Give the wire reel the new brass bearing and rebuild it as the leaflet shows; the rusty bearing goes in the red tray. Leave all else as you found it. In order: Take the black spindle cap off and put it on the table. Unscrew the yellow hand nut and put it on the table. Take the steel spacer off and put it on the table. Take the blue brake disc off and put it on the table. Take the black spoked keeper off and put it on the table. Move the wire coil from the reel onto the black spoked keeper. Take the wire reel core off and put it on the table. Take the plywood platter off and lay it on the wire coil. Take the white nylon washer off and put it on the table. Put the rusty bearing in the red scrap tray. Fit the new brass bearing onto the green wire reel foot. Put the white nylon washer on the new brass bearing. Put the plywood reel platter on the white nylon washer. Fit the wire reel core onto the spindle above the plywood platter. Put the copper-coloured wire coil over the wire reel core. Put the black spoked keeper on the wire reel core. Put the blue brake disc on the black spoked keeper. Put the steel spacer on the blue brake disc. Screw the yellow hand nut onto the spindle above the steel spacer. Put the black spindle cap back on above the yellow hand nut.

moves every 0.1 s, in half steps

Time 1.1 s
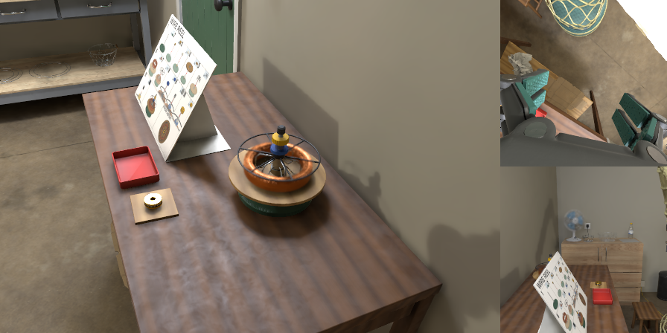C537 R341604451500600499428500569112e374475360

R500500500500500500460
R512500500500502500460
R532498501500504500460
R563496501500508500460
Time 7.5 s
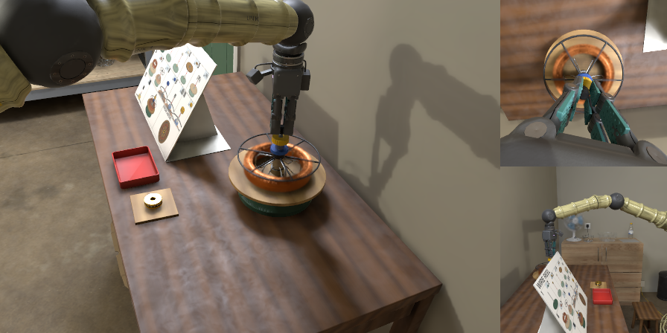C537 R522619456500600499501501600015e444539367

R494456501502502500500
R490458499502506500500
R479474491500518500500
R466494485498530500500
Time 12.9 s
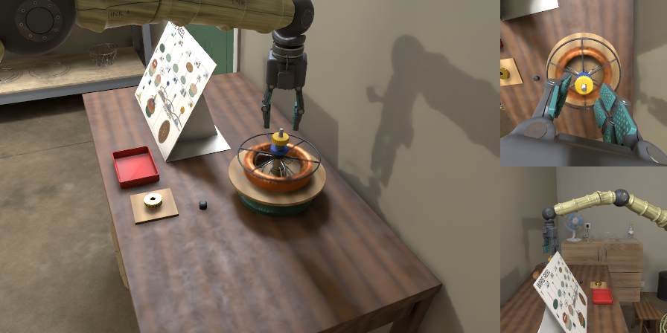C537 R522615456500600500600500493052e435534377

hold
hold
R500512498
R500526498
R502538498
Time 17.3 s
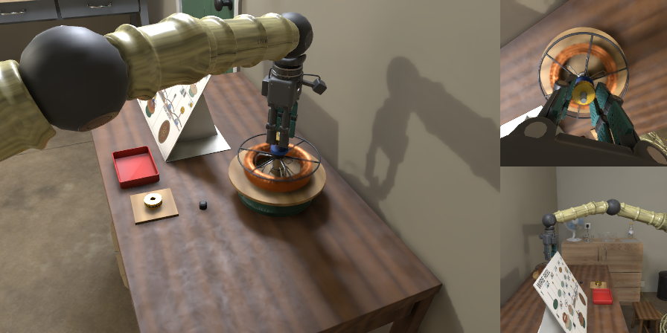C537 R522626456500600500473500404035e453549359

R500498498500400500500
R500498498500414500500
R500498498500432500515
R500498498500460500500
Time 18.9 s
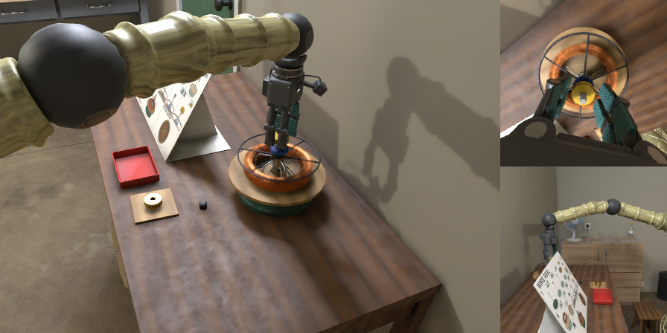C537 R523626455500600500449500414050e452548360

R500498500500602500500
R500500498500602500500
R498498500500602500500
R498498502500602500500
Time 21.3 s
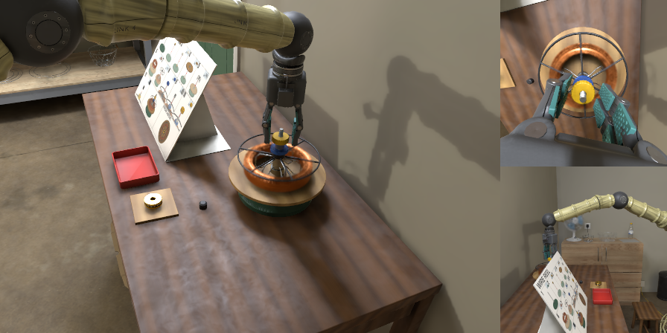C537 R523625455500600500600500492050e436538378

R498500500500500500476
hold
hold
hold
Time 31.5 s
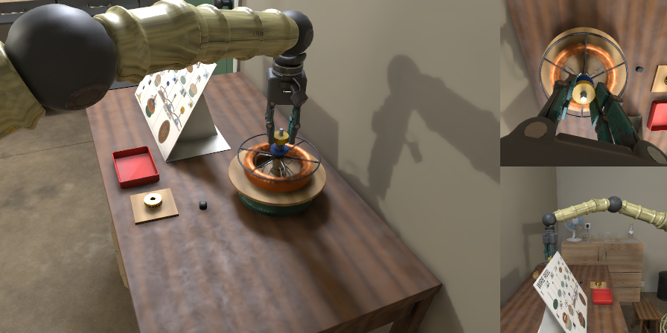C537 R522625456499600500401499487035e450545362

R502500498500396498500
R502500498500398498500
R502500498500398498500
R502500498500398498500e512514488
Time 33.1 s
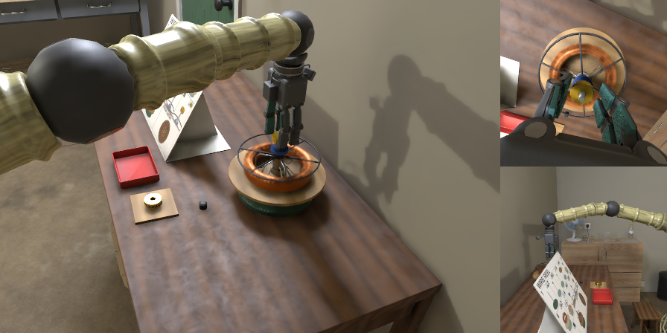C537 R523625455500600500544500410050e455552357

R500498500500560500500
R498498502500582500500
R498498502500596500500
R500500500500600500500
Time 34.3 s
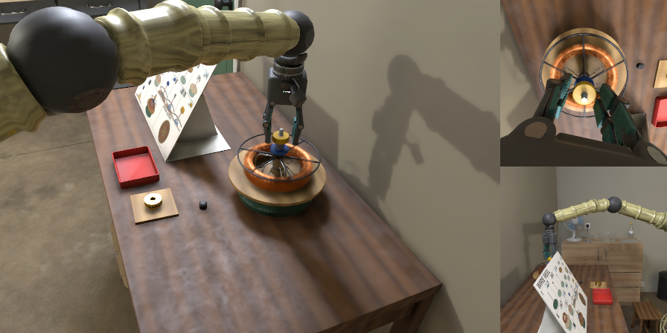C537 R523625455500600500401500513050e449544363

R500498502500602500500
R498498502500602500500
R498498502500600500500
R500498500500600500500
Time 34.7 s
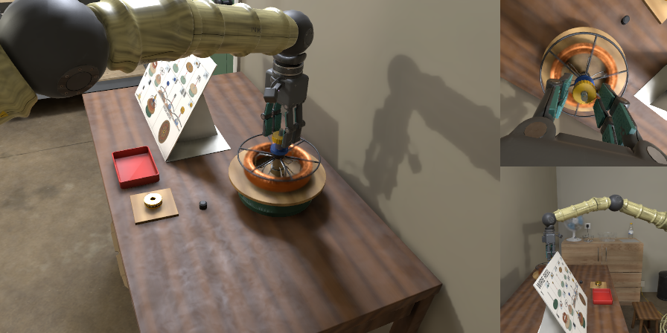C537 R523625455500600500439500579050e446542366

R500498500500602500500e490494511
R498498500500602500500
R498500500500602500500
R498500500500602500500
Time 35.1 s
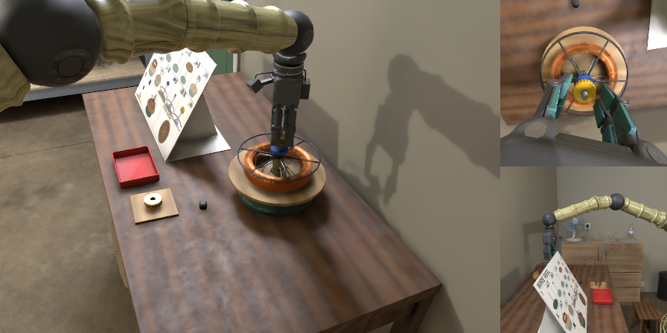C537 R523625455500600500513500599050e443540369

R498500502500602500500
R500498500500602500500
R500498502502600500500
R500498500502600500500e488494512
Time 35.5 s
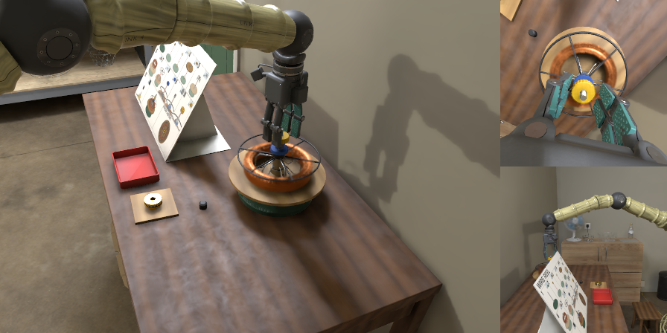C537 R523625455500600500579500561050e439538373

R498498500500600500500
R498498500500588500500
R498498502500568500500
R498500502500538500500
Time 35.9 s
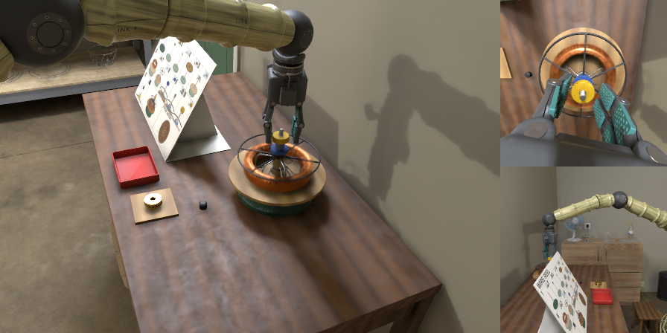C537 R523624455500600500600500499050e436537377

hold
R500500498
R500498498500500500476
hold
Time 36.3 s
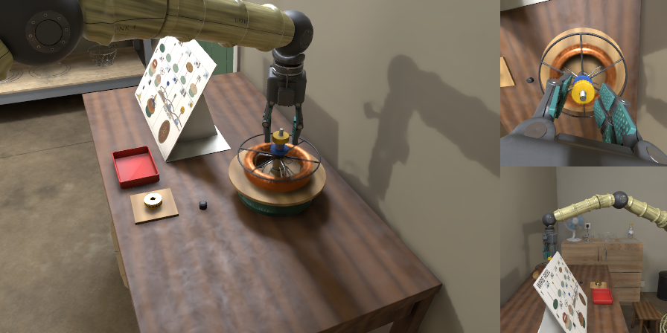C537 R523625455500600500600500494049e436537377

hold
hold
hold
hold
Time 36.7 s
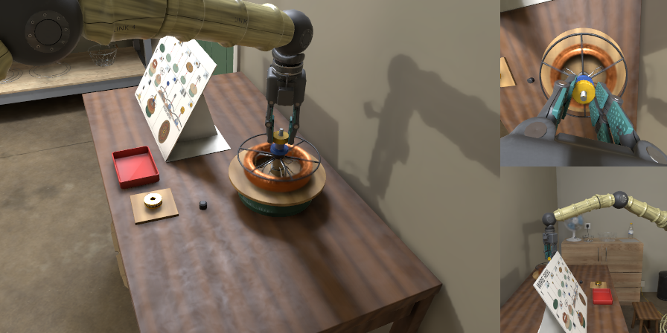C537 R522625455500600500600500494034e436537377

R502500500500472500500
R502500500500440500500
R502500500500418498500e517502480
R502500500500404498500
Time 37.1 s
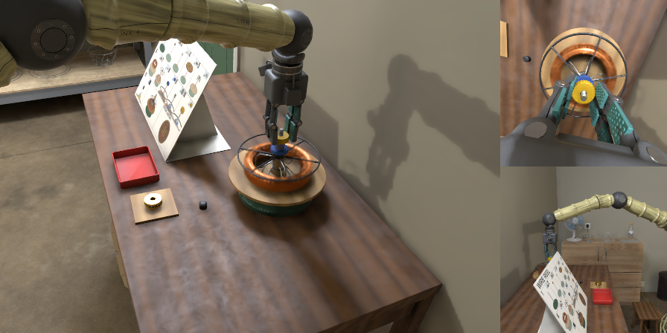C537 R522624455500600500591500541034e438538375

R502500500500398500500
R502500500500396498500
R502500500500396498500
R502500500500398500500
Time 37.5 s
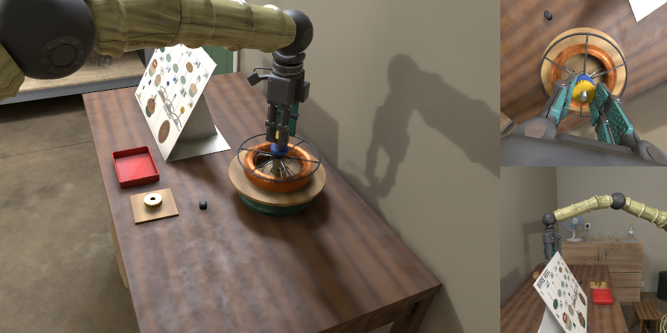C537 R522624455499600500536500593034e441539371

R502500500500398498500e519508479
R502500498500396498500
R502500498500396500500
R502500498500398500500
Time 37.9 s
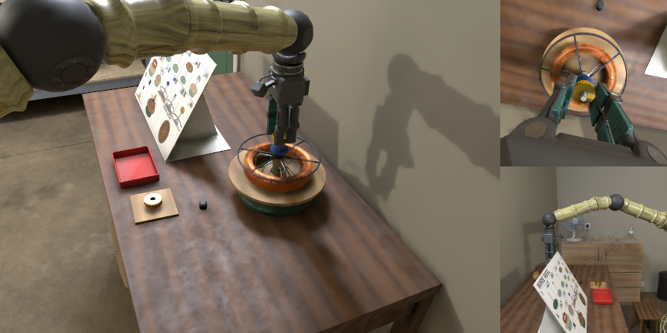C537 R522624455499600500459500591034e445541367

R502500498500398498500
R502500498500396498500
R502500498500396500500e514514484
R502500498500398498500
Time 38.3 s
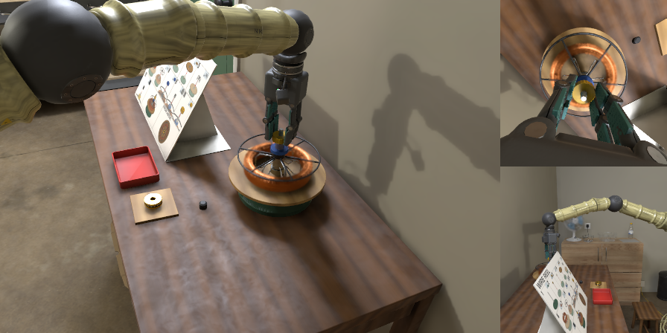C537 R522624456499600500407499536034e448543364

R502500498500398498500
R502500498498396498500
R502500498500396498500e516516484
R502500498500398498500
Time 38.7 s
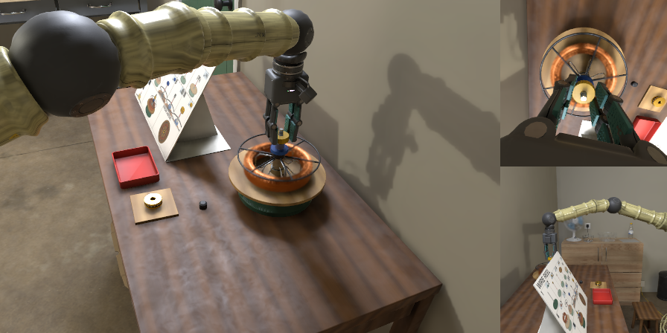C537 R522624456499600500409499459034e451546361

R502500498500398498500
R502500498500396498500
R502500498500396498500
R502500498500398498500
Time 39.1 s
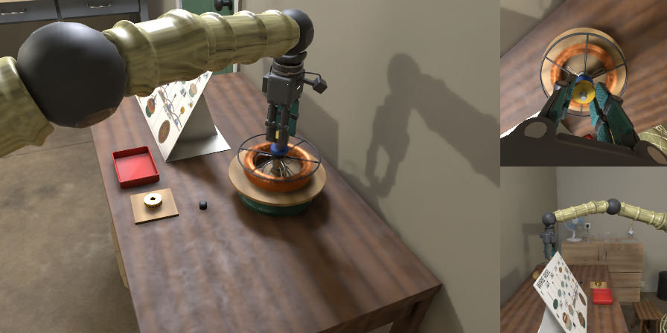C537 R522624456499600500464500407034e452548360

R502500498500398498500e512514486
R502500498500400498500
R503500496500412500500
R503500496500430500516
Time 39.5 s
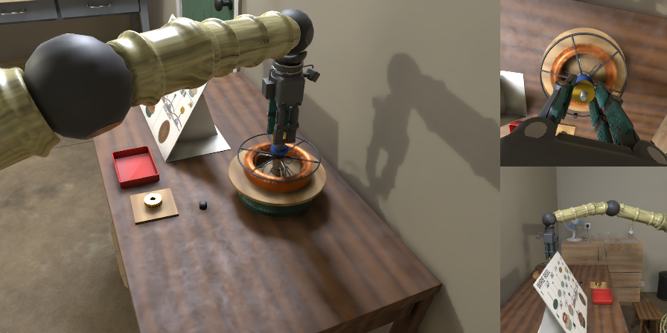C537 R522624456500600500533500406034e454551358

R502500498500460498500
hold
R498500500500498500500
hold
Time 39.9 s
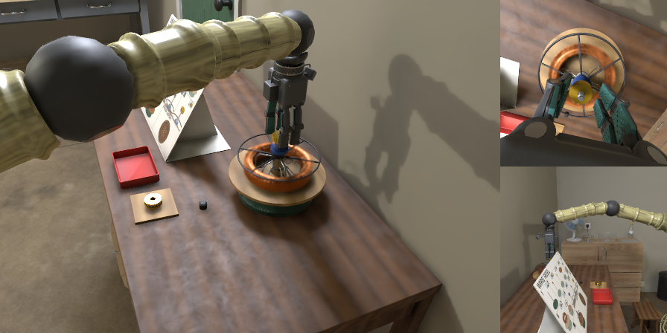C537 R523624455500600500544500410050e455551357

hold
hold
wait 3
R498498502
hold
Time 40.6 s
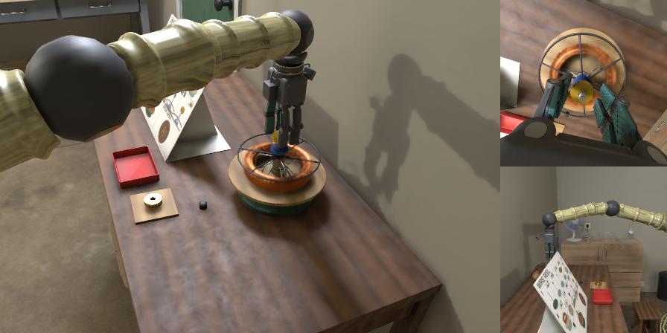C537 R523624455500600500544500410050e455551357

hold
hold
R500500500500528500500
R500500500500560500500
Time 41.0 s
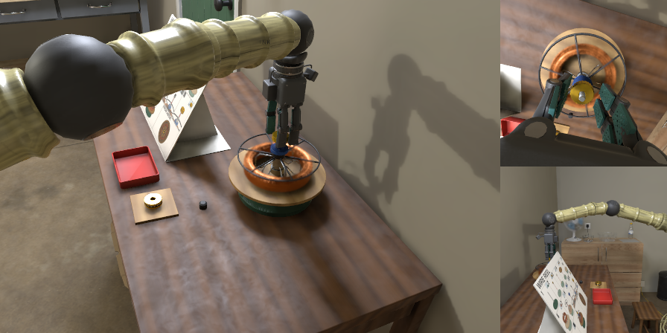C537 R523624455500600500529500404050e454551358

R498498502502582500500
R498498500500594500500e496494501
R498498500500600500500
R500500500500602500500
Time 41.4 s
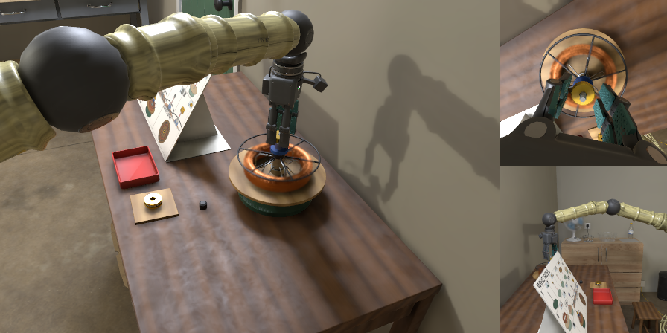C537 R523624455500600500458500409050e453549359

R498496502500602500500
R498496502500602500500
R498498500500602500500
R500500500500602500500e493492507
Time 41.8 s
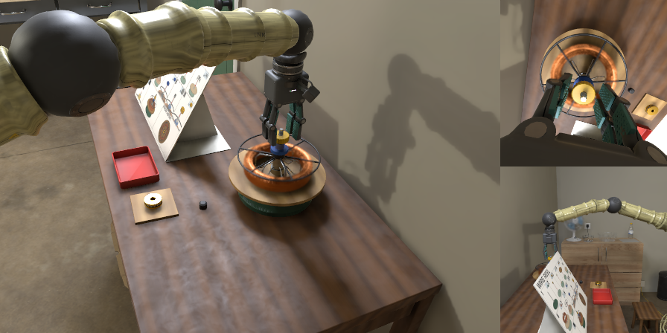C537 R522624455500600500406500465050e450545361

R500498502500602500500
R500498500500602500500
R498498502502600500500
R498498500502600500500
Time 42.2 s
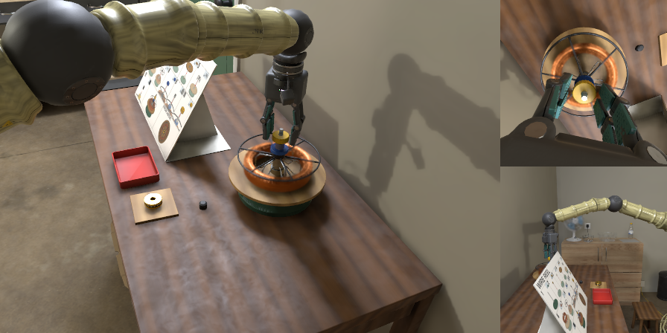C537 R523624456500600500409500542050e448543364

R498500500500602500500
R498500502500602500500e488492512
R498498502500602500500
R498498500500602500500
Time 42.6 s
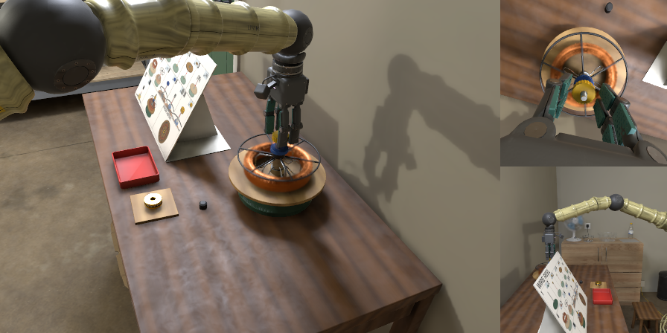C537 R522624455500600500465500594050e445541367

R500498500500602500500
R500498500500602502500
R498498500502600500500e492492513
R498500500500602500500
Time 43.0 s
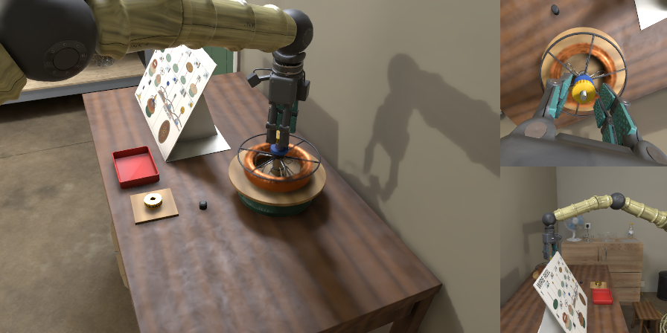C537 R523624455500600500542500591050e442539370

R498498500500602500500
R500498502500602500500
R500498502500602500500
R500500500500598500500
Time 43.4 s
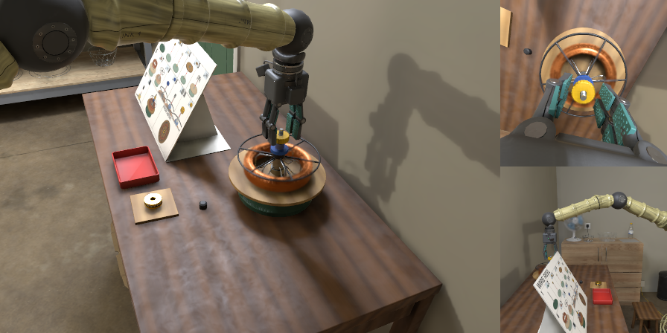C537 R523624455500600500594500535050e438538374

R498500500500586500500e490496511
R498498500500568500500
R498498502500538500500
R500498502500512498500
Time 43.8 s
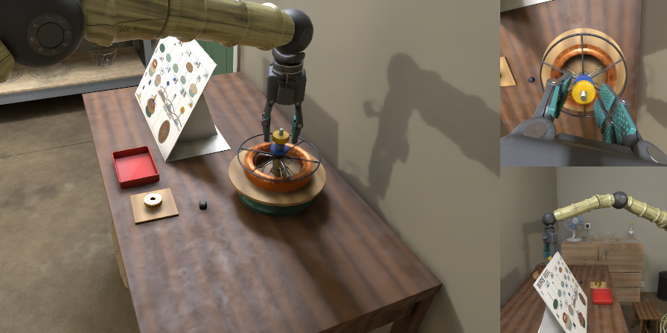C537 R522624456500600500600500494050e437538377

hold
R498498498500500500476
hold
R500500500
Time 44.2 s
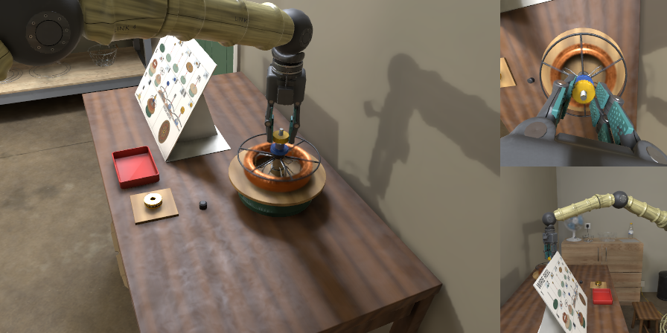C537 R522624455500600500600500493035e436537376

hold
hold
hold
R500500502500470500500
R500500502500440500500
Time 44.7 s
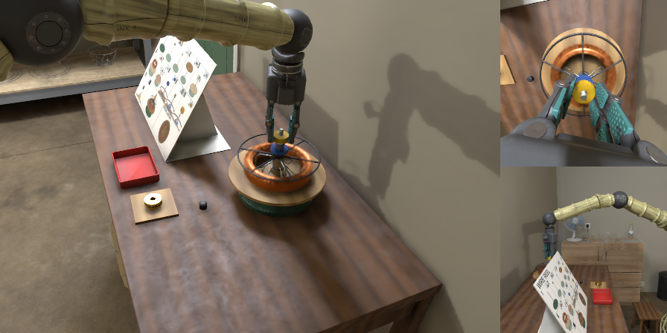C537 R522624455500600500600500502034e437537376

R500500500500418500500
R500500500500404500500
R500500500500398500500
R500500500500398500500
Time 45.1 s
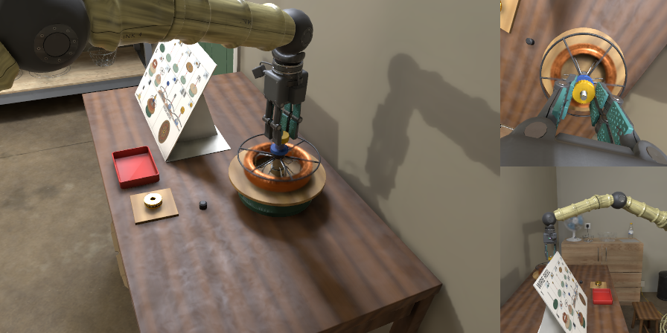C537 R522624455500600500575500566034e440538373

R500500500500398500500e519510479
R500500500500400500500
R500500500500398500500
R500500500500398498500
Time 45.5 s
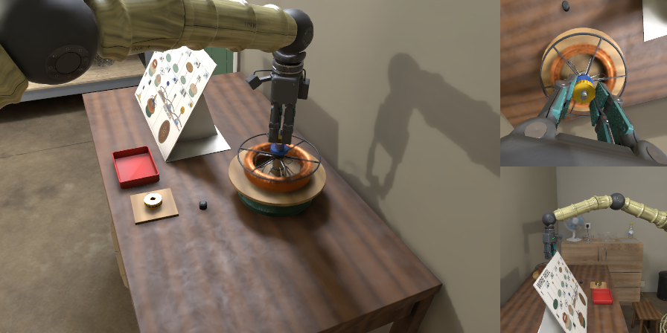C537 R522624455499600500507500600034e443540369

R500500500500398498500
R500500500500398500500e517512482
R500500500500400500500
R500500500500400498500
